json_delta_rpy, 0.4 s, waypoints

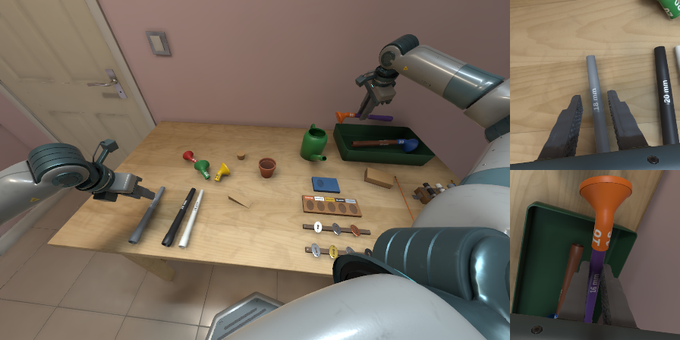R 535 -744 189, 23 -29 -93, 89 -34 32, 16. L 592 152 78, 35 -19 -92, -48 -88 0, 36. Base. Head -26 46. Camera 127 -37 548, 63 -30 -72, -43 -90 0

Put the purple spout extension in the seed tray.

{"right": {"position": {"x": 2.4, "y": -98.9, "z": -69.6}, "rotation": {"roll": -3.8, "pitch": -4.2, "yaw": -14.5}, "grip": 0.00}, "left": {"position": {"x": 0.1, "y": 0.0, "z": 0.2}}, "base": {"forward": 0.1, "left": 0.0, "turn_left": 0.0}}
